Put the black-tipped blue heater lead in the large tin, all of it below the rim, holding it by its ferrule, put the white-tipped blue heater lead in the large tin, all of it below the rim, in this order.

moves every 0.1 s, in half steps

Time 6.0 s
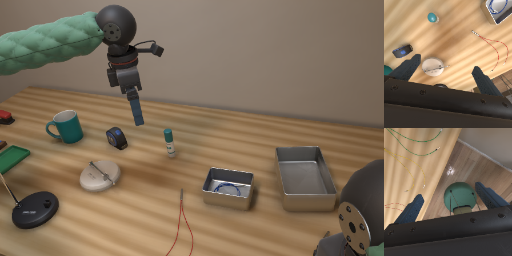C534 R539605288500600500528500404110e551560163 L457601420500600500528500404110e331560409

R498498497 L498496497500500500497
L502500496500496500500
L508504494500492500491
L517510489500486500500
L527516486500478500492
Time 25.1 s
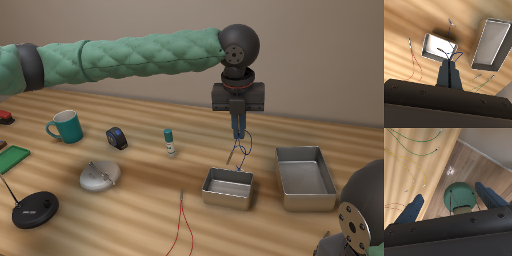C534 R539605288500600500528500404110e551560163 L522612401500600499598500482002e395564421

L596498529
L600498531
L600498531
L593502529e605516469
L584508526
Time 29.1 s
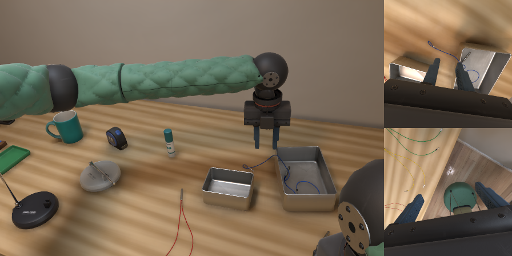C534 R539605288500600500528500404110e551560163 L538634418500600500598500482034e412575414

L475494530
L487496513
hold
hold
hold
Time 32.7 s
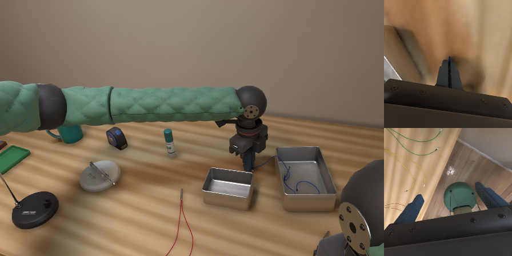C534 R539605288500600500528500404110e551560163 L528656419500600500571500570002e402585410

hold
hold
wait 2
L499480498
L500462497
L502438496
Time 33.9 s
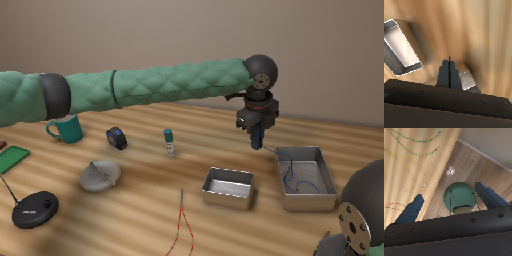C534 R539605288500600500528500404110e551560163 L535636418499600500580500561002e407580413

L544494488500534500500
L544496488500534500500
L547494489502534499500e562502485
L547494486502534499500e563500484
L547494489499534498500
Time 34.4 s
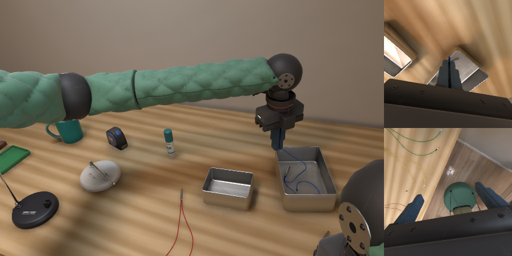C534 R539605288500600500528500404110e551560163 L548635415499600500595500532002e419580410

L546498487500534500500
L547496489502534499500
L549496487500536500500
L542498492500534500500
L537508489500532500500
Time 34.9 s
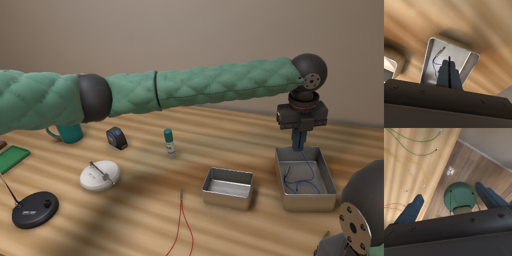C534 R539605288500600500528500404110e551560163 L560636413499600500600501500002e432580406

L527530492502520499500
L519550492
L509560495
L503560498
L500548497e524514479
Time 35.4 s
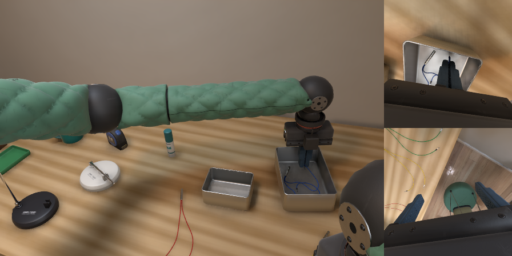C534 R539605288500600500528500404110e551560163 L564651412499600500600501494002e438584401

L499532498
L499512498
hold
L498496497500502500500
hold
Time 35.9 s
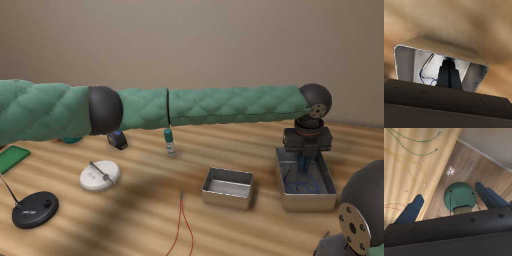C534 R539605288500600500528500404110e551559163 L564654412500600500600500494002e438585400

hold
hold
hold
hold
hold
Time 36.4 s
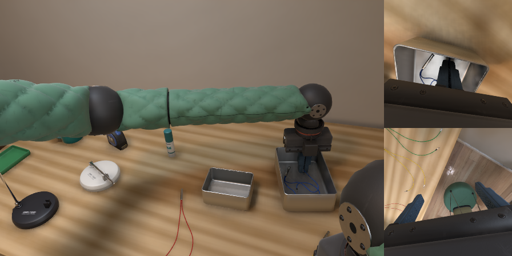C534 R539605288500600500528500404110e551559163 L564654412500600500600500494002e438585400

L499496498500500500514
hold
hold
hold
hold
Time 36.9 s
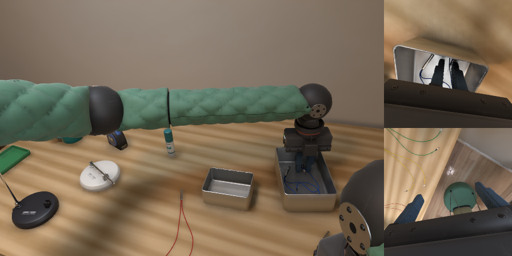C534 R539605288500600500528500404110e551559163 L564654412499600500600501494016e438585400

L499486498
L499472498
L498450497
L498430497500500500517
L495412491
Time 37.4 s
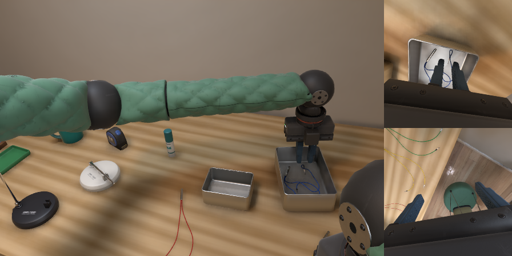C534 R539605288500600500528500404110e551559163 L564643412500600500600500493029e437582402

L492404481500498500540
L487412467500500500526e506478511
L482424461500500500515
L483442465
L486460473
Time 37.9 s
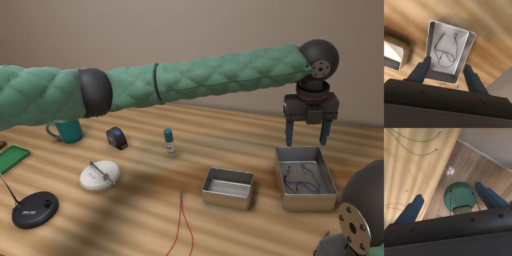C534 R539605288500600500528500404110e551560163 L561624404500600501600500494070e434577407

L492476483
hold
hold
hold
hold
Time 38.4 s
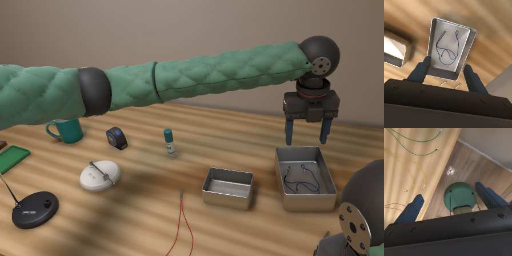C534 R539605288500600500528500404110e551560163 L560622403500600500600500494070e433577407

hold
hold
hold
hold
hold
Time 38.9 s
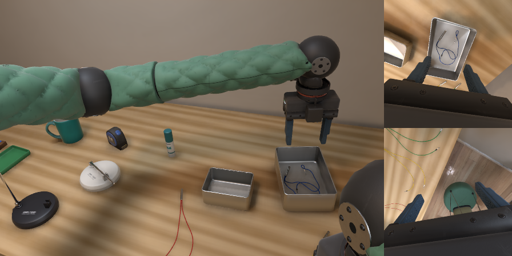C534 R539605288500600500528500404110e551560163 L560622403500600500600500494070e433577407

hold
hold
hold
hold
hold
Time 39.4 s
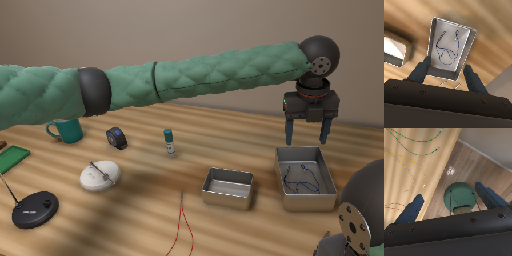C534 R539605288500600500528500404110e551560163 L560622403500600500600500494070e433577407

hold
hold
hold
hold
hold
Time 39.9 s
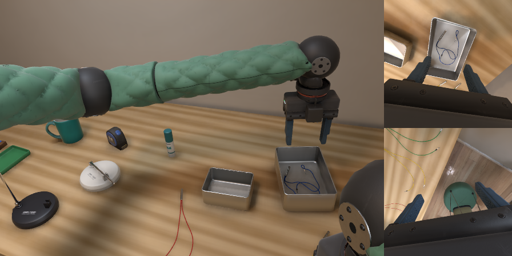C534 R539605288500600500528500404110e551560163 L560622403500600500600500494070e433577407

done
